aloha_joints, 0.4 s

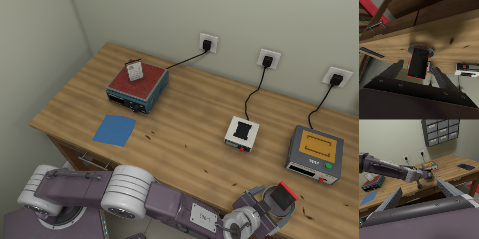R joints 56 -3 145 74 78 41, 363 -197 266, 73 60 -32, 62 -78 -4, 110. L joints -34 54 78 -86 37 116, 654 -27 97, 81 17 -56, -21 98 -1, 96. Torso joints 537. Camera 305 -163 888, 20 55 -81, 94 -35 -1
[-0.594, 0.938, 1.354, -1.495, 0.640, 2.017, 0.87, 0.979, -0.047, 2.537, 1.295, 1.365, 0.708, 1.00, 0.537]

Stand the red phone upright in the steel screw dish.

[-0.666, 0.770, 1.521, -1.442, 0.696, 2.015, 0.87, 0.977, -0.048, 2.537, 1.297, 1.364, 0.710, 1.00, 0.537]
